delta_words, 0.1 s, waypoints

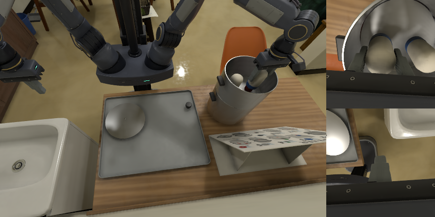R -447 444 338, 0 100 0, -99 0 -11, 0. L 407 478 435, 0 100 1, -99 0 -16, 49. Base. Camera 735, 1 86 51, 100 -1 0

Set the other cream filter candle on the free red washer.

R right 0 tipaway 0 open 1 L left 1 down 14 close 7 B500500500
